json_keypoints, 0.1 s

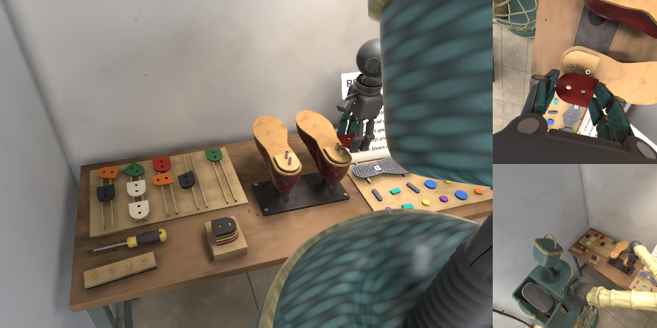R 577 -394 226, -1 0 -100, 99 -15 -1, 63. Base. Camera 2 204 822, 66 -32 -67, -41 -91 3
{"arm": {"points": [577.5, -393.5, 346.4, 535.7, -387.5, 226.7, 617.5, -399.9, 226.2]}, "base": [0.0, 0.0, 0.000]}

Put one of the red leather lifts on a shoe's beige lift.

{"arm": {"points": [579.2, -378.7, 347.0, 540.3, -373.2, 227.2, 616.4, -384.8, 226.7]}, "base": [0.2, 0.0, 0.000]}
